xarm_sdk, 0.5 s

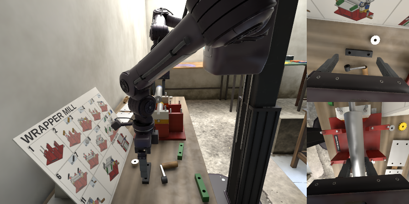R 352 -58 195, 0 -1 -100, 100 1 0, 35. L 383 303 59, 0 0 -100, 1 -100 0, 105. Base. Camera 306 763 440, 9 -94 -34, -100 -8 -4
right.set_servo_cartesian([352.3, -57.8, 195.0, 179.9, 0.5, 90.5])
right.set_gripper_position(274)
left.set_servo_cartesian([383.0, 303.3, 58.7, -179.9, 0.0, 0.5])
left.set_gripper_position(809)
base.move(0.0, 0.0, 0.0)

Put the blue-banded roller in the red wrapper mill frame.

right.set_servo_cartesian([350.5, -51.7, 171.0, 180.0, 0.1, 90.4])
right.set_gripper_position(178)
left.set_servo_cartesian([383.1, 302.9, 58.8, -179.9, 0.1, 0.5])
